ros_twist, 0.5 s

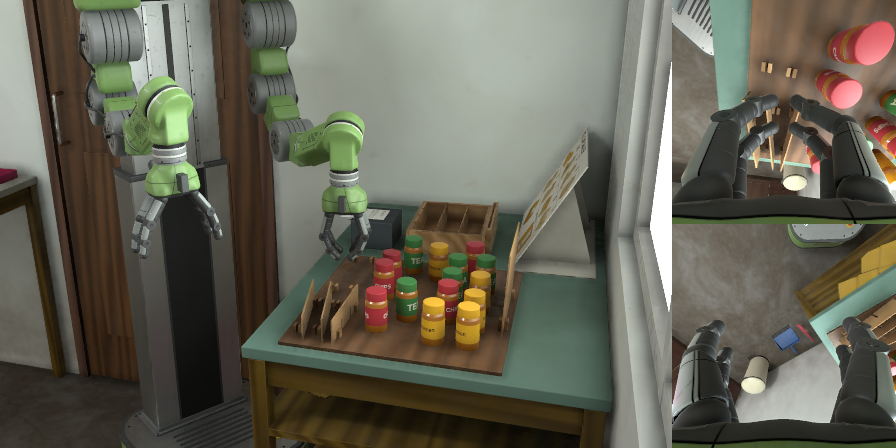R 462 -261 1021, 0 0 -100, 0 100 0, 126, tips 18 -74 147, 18 74 147, -18 74 147, -18 -74 147. L 507 95 921, -1 1 -100, 71 71 0, 12, tips 18 14 146, 18 -14 147, -18 -14 146, -18 14 146. Base. Camera 1670 -800 1502, -75 57 -33, 60 80 -2

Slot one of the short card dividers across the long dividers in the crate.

right_twist: {linear: {x: 0.000, y: -0.002, z: 0.000}, angular: {x: 0.00, y: 0.00, z: 0.00}}
right_gripper: {position: 0.126}
right_thumb: {thumb_x: 0.000, thumb_y: 0.000, thumb_z: 0.000}
right_index: {index_x: 0.000, index_y: 0.000, index_z: 0.000}
right_middle: {middle_x: 0.000, middle_y: 0.000, middle_z: 0.000}
right_ring: {ring_x: 0.000, ring_y: 0.000, ring_z: 0.000}
left_twist: {linear: {x: 0.050, y: -0.130, z: -0.019}, angular: {x: 0.01, y: 0.00, z: 0.07}}
left_gripper: {position: 0.012}
left_thumb: {thumb_x: 0.000, thumb_y: 0.000, thumb_z: 0.000}
left_index: {index_x: 0.000, index_y: 0.000, index_z: 0.000}
left_middle: {middle_x: 0.000, middle_y: 0.000, middle_z: 0.000}
left_ring: {ring_x: 0.000, ring_y: 0.000, ring_z: 0.000}
cmd_vel: {linear: {x: 0.000, y: 0.000}, angular: {z: 0.000}}
